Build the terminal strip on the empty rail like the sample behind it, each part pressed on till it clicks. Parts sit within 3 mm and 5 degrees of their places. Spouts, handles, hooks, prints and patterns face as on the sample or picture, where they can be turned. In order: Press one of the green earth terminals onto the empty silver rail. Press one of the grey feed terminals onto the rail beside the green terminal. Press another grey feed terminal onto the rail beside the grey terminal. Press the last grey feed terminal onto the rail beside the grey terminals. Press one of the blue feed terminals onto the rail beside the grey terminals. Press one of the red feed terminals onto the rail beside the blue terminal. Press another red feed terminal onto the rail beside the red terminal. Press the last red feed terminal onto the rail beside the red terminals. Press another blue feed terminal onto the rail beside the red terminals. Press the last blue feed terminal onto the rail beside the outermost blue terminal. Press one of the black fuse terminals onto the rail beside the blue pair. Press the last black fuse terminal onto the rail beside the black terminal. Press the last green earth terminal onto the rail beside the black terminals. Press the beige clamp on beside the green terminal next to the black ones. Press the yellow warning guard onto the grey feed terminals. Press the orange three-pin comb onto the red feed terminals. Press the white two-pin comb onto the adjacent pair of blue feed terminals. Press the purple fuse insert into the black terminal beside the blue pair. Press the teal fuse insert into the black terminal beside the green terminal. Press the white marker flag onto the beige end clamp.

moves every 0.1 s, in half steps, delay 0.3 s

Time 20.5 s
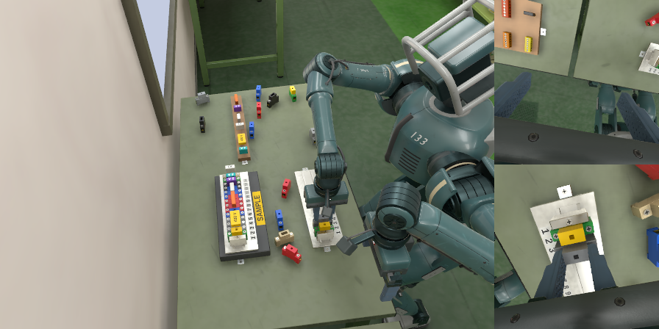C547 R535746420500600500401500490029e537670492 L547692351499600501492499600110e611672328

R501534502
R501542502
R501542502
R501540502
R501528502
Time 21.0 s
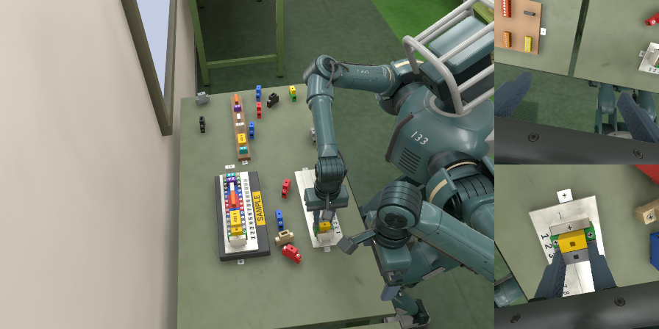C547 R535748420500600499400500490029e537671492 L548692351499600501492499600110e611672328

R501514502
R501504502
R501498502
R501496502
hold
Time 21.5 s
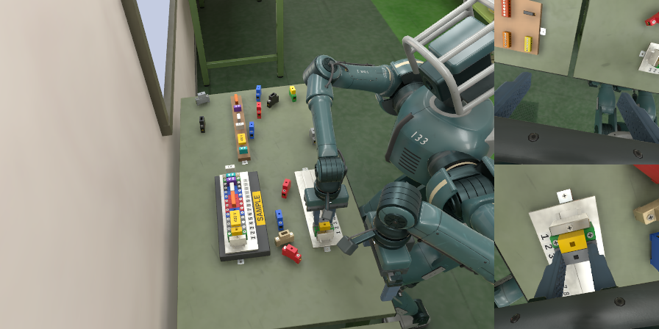C547 R535748420500600499400500490029e537671492 L547692351499600501492499600110e611672328

hold
R501498502502498499515
R501500502
R501500502502500499500
R500502500
hold
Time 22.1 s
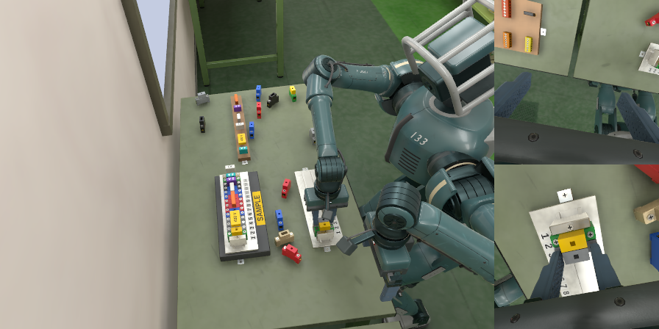C547 R535748420500600499401500490044e537671492 L547692351499600501492499600110e611672328

hold
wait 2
R499486509500496500503
R500472522500490500500
R500472540500482500500
R503484559500472500500e496480557
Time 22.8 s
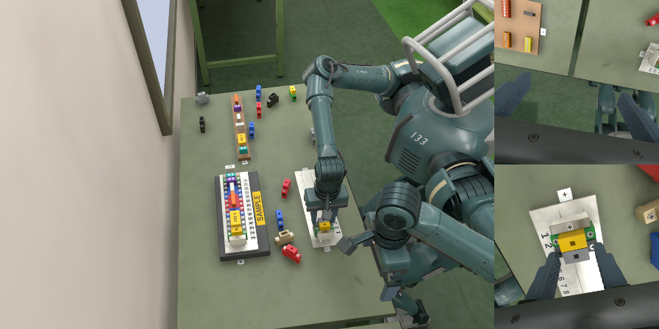C547 R535748420500600500401500490044e537671493 L547692351499600501492499600110e611672328

R502492572502466499500
R502498578502464499500
R501500581500462500500
R501500581500462500500
R502500578502464499500
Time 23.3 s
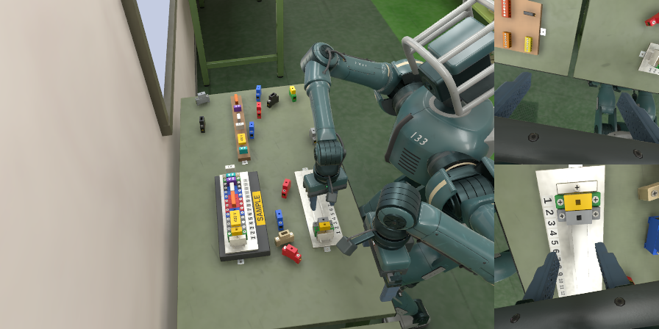C547 R535743434500600500405500468047e536667508 L547692351499600501492499600110e611672328

R502500578502464499500
R501500581502462499500
R501500581502462499500e516506582
R503500580502464499500e522506579
R503500580500464500500e526510580
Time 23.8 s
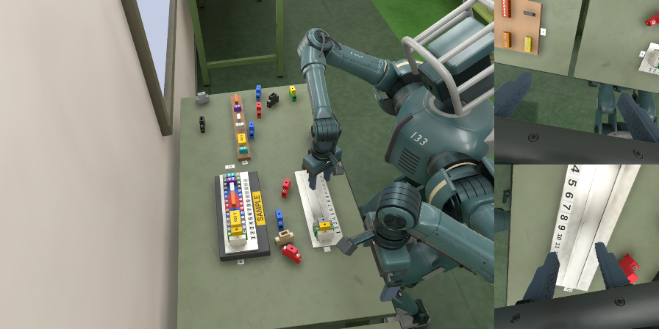C547 R536743455500600500422500437047e536669530 L547692351499600501492499600110e611672328

R503500580500462500500
R501500581502462499500
R501500581502464499500
R503502580502464499500
R503502580502462499500
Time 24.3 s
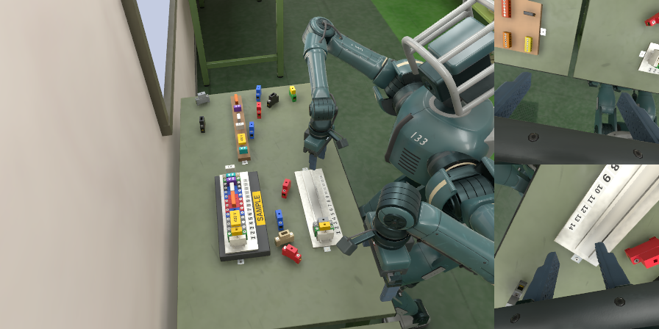C547 R536742477500600499448499415047e544672552 L547692351499600501492499600110e611672328

R503502580502462499500
R501500581502462499500e560528567
R501500577500464500500e563524557
R501500558500472500500
R500502540502482499500
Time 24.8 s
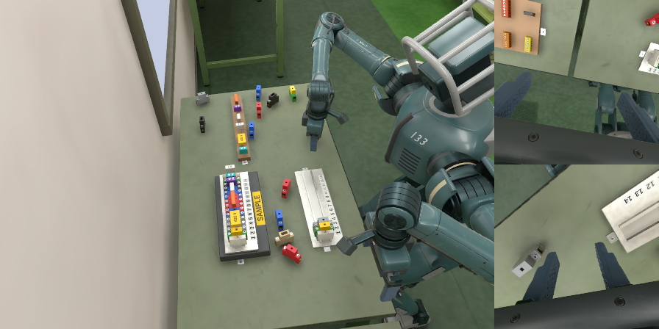C547 R537743500500600500483500401047e558680572 L547692351499600501492499600110e611672328

R501502542502480499500
R501504549502478499500
R503504535500484500500
R501502513
hold
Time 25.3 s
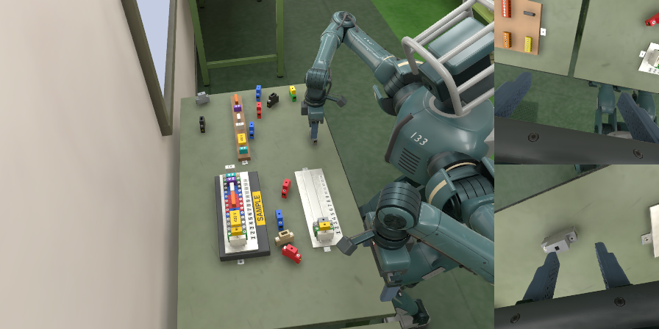C547 R537743512500600500503500400047e570686581 L547692351499600501492499600110e611672328

hold
hold
hold
R501508502500492500500
R503518503500484500500
R505530502500488500500
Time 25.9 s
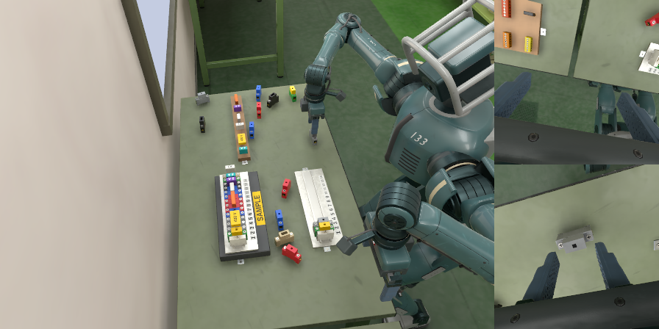C547 R538743515500600500508500400047e571687582 L547692351499600501492499600110e611672328

R503534501
R500524500
hold
R500502500
hold
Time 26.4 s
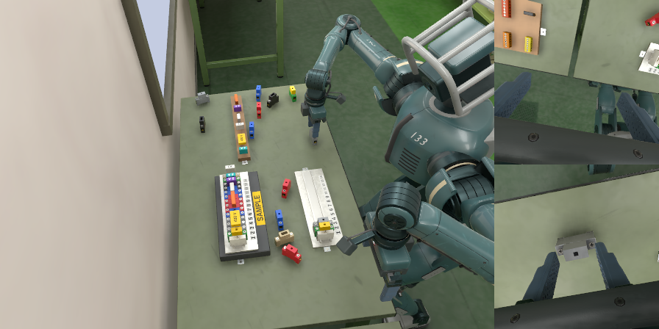C547 R538750516500600500516500401047e571690583 L547692351499600501492499600110e611672328

R500500500500500500472
hold
hold
hold
hold
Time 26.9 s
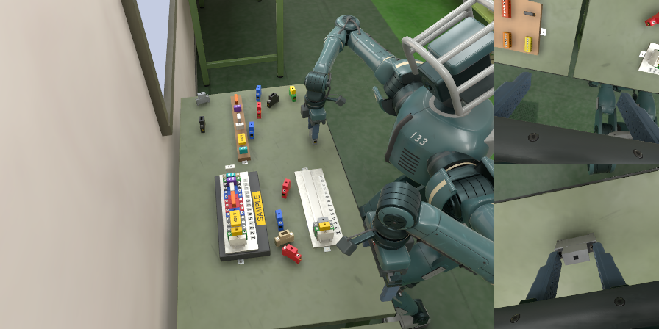C547 R538750516500600500515500401033e572690583 L547692351499600501492499600110e611672328

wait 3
R501480497
R500460489500504500500
R499450470500516500500
R498452449500526500500e459454466
R497460435500532500500
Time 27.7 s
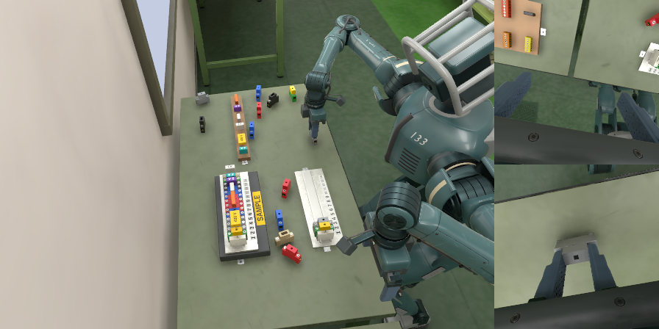C547 R538746515500600500514500401029e571688582 L547692351499600501492499600110e611672328

R496470429500536500500
R497482426500538500500
R497488426498538501500
R497492426498538501500e455462438
R497494426498538501500e460462434
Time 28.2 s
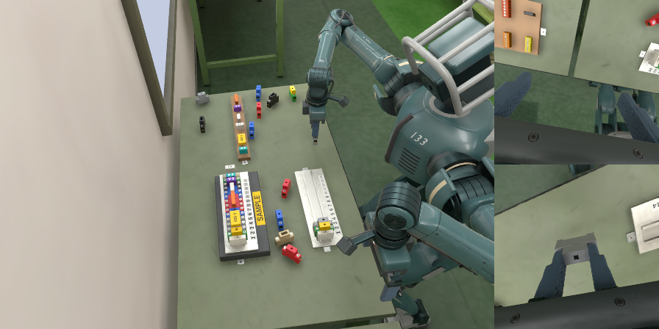C547 R537737498500600501485501401029e558677570 L547692351499600501492499600110e611672328

R496496429500538500500
R496496429500538500500
R498498428498536501500
R497498426498536501500
R497500426498538501500e478478425
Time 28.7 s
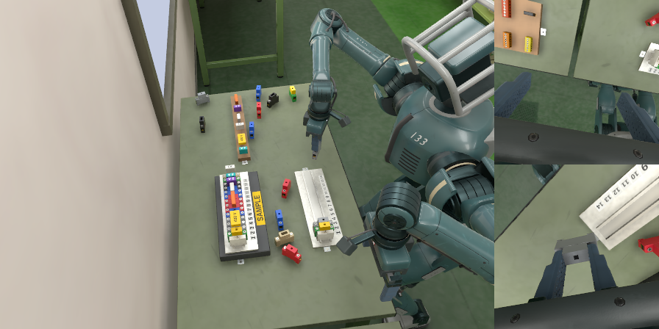C547 R537735481500600501455501411029e546668552 L547692351499600501492499600110e611672328

R498500428500538500500e482478425
R496500429500538500500e485482427
R496500429498538501500
R498504428498538501500
R497504426498536501500
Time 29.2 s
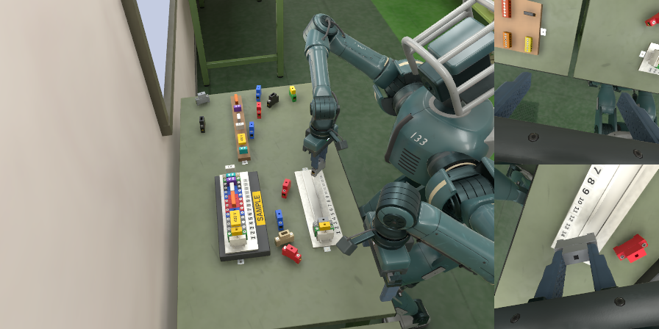C547 R536735462500600501427501431029e540663532 L547692351499600501492499600110e611672328

R497506426500536500500
R497508426500538500500
R496512429498538501500e504498426
R498514432498536501500
R499510451498526501500
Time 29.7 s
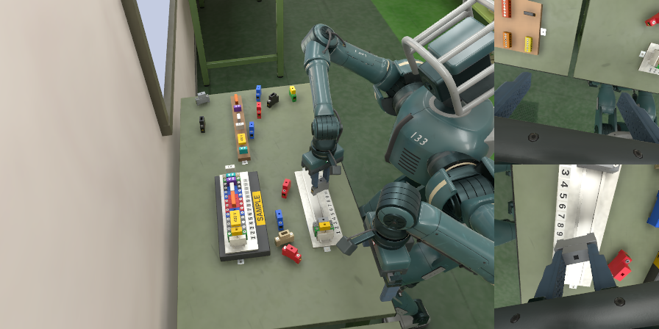C547 R535737440501600501407501463029e538662512 L547692351499600501492499600110e611672328

R499512468500516500500
R499524475500512500500
R498536473500514500500
R498526479
R499510492
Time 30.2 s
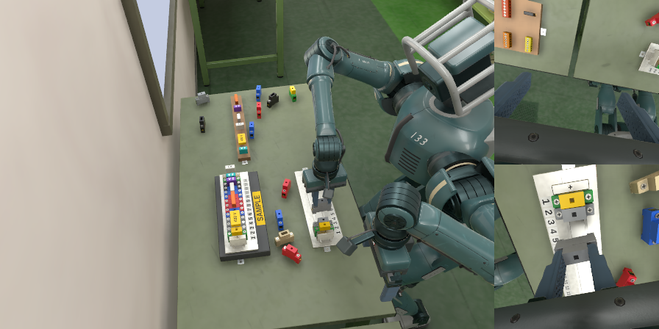C547 R534741428501600500401501485029e539664499 L547692351499600501492499600110e611672328

hold
hold
R500504496
R500510489
R501514491
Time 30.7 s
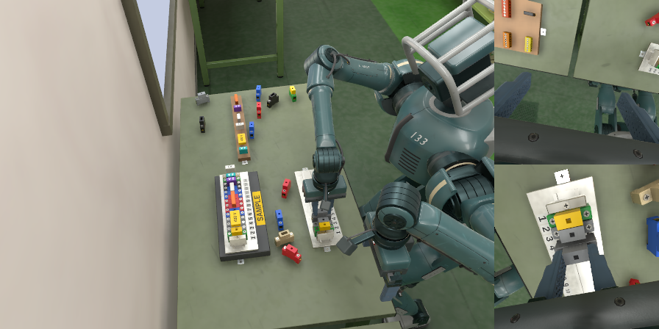C547 R534745425501600500401501489029e538666496 L547692351499600501492499600110e611672328

R500514496
R500520500
R500526500
R501532502500502500500
R501540502
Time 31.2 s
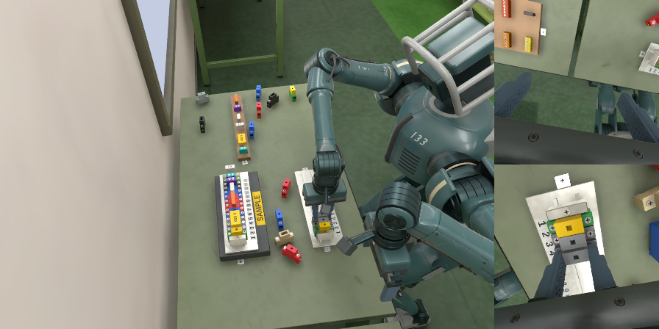C547 R534747424501600500401501489029e538668494 L547692351499600501492499600110e611672328

R501542502
R501540502502500499500
R501528502
R501514502
R501504502
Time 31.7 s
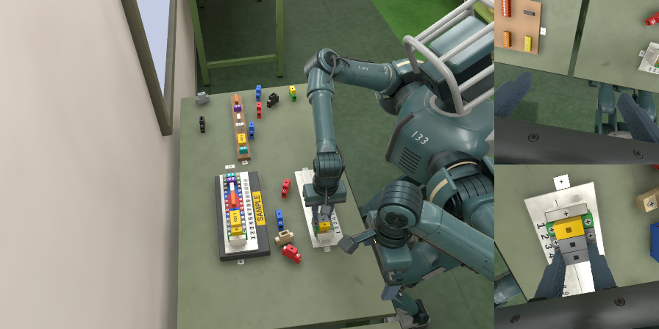C547 R534748424500600499401500489029e538668495 L548692351499600500492499600110e611672328

R501498502
R501496502
hold
hold
R501498502502500499515
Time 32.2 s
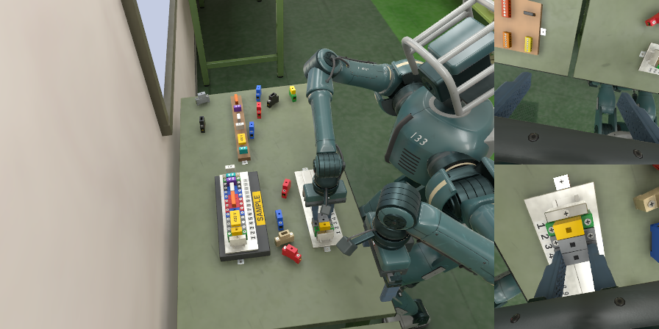C547 R534748424500600499401500489029e538668495 L547692351499600501492499600110e611672328

hold
hold
R500500500
hold
R500502500
hold
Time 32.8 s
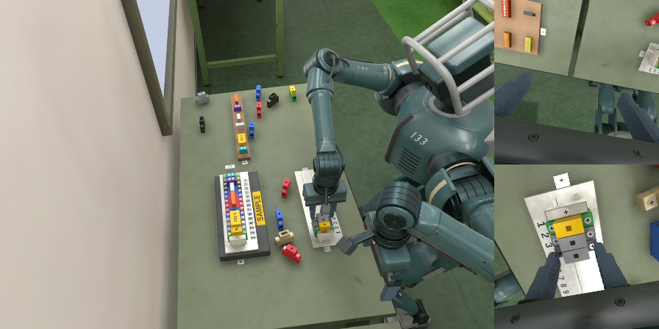C547 R534748424500600500401500489044e538668495 L547692351499600501492499600110e611672328

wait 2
R500490500
R500480500
R500466500
R500460500
R500472500
R500490500
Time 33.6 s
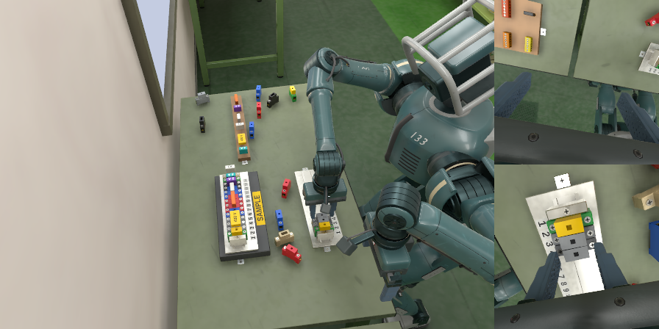C547 R534745424501600500401501489044e538666496 L547692351499600501492499600110e611672328

hold
hold
B501500500
B506496500
B515488500
B525480500
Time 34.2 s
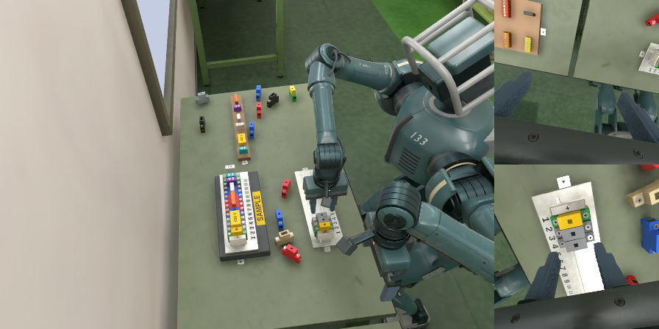C547 R534740424500600500401500489044e539665496 L547692351499600501492499600110e611672328

L497500503 B533474500
B538470500
B540468500
B538469500
B533474500
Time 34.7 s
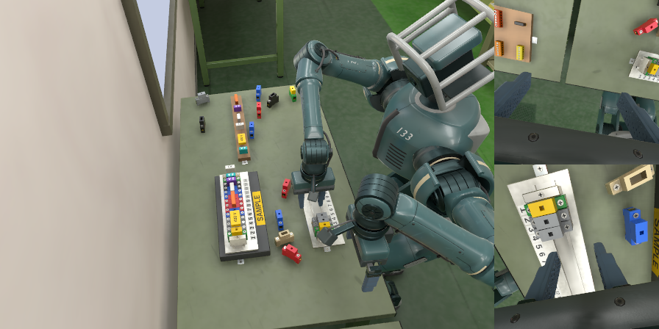C547 R522740432500600500401500489044e524665505 L535692358499600501492499600110e597672337

B526480500
B516488500
hold
hold
hold
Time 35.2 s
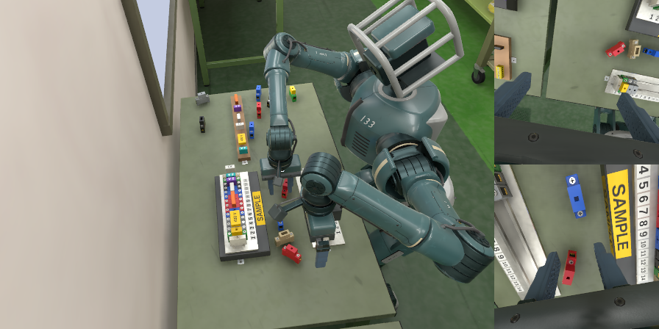C547 R503740444501600500401501489044e507665517 L516692371500600501492499600110e580672348

hold
hold
hold
R492500518500498500503
R480500538
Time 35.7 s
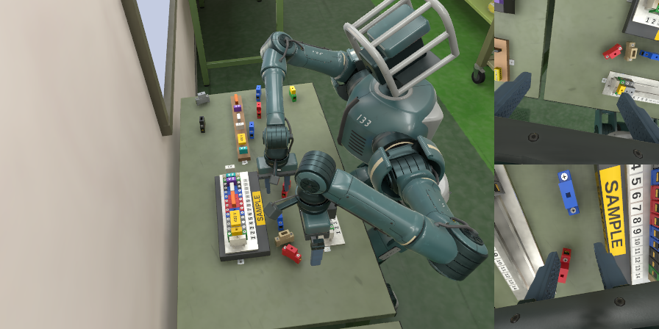C547 R503740444501600500401501489044e508665516 L516692371499600501492499600110e580672348

R467500560500498500500
R462500574500496500500
R456500587500494500500
R454500593500494500500
R451500596502494499500
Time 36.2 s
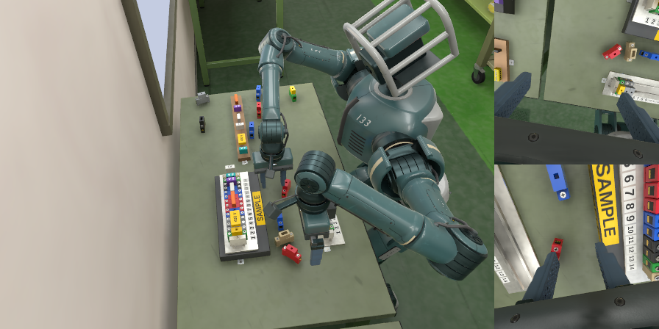C547 R498740454500600500401500488047e506665528 L516692371499600501492499600110e580672348

R451500596502494499500e507504581
R451500596502494499500e511504579
R453500595500494500500e514508576
R451500596500494500500
R451500596500494500500
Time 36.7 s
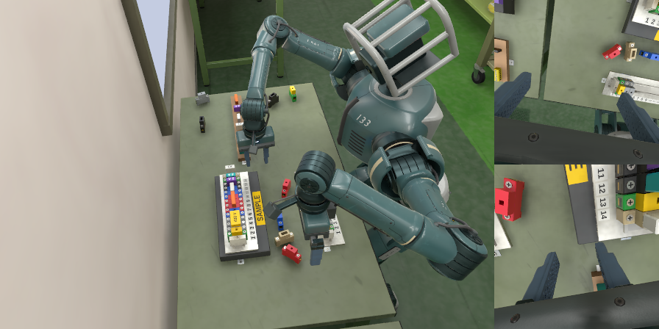C547 R486740478501600500402501482047e506666550 L516692371499600501492499600110e580672348

R451500596503494501500
R452500598503494501500
R453500595500494500500
R451500596500494500500e520514546
R451500596502494499500e519512538
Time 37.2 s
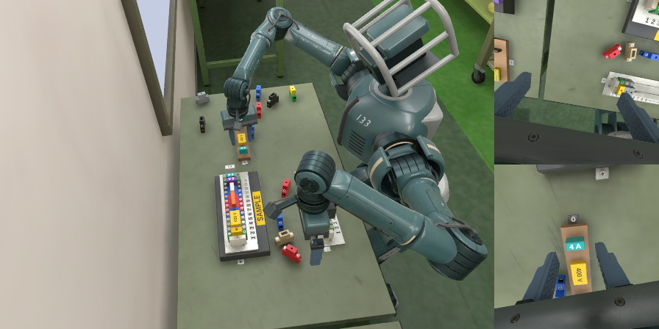C547 R473740504500600500403500476047e511671569 L516692371499600501492499600110e580672348

R452498593502494499500e517514534
R453500595500494500500e517518532
R451500596501494502500e512516525
R451500596501494502500e507516519
R453500595502494499500e502518512
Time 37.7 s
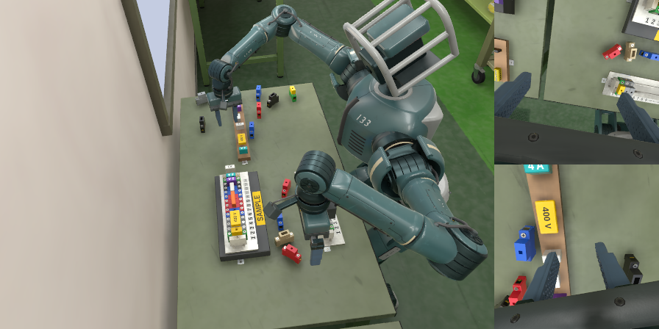C547 R460740529501600500404501471047e516675579 L516692371499600501492499600110e580672348

R453502595502494499500e498518505
R451502596500494500500e494518500
R452502593501494502500e489516494
R455502590501494502500e484514487
R464504569
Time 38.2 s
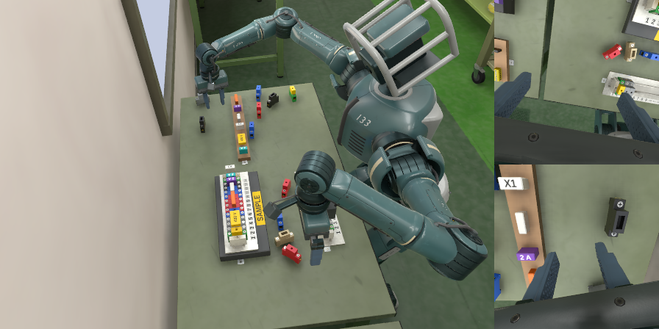C547 R447740555501600500406501466047e516680582 L516692371499600501492499600110e580672348

R475504548502496499500
R475510546502496499500
R471514552501496502500
R480512538
R492504514
